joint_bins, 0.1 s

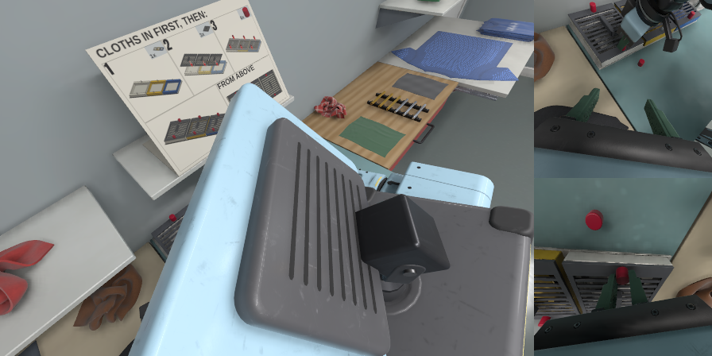R joints 101 3 -89 75 61 -78 -117, 570 60 61, 33 7 -94, -21 98 0, 21. L joints 93 77 -76 136 77 -48 9, 425 213 154, 40 -53 -75, -79 -61 1, 79. Torso joints 434. Base. Camera 130 160 821, 44 -48 -76, -80 -59 -9

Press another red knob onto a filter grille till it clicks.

128 128 128 127 128 128 128 25 128 128 128 128 128 128 128 184 128 128 128 128
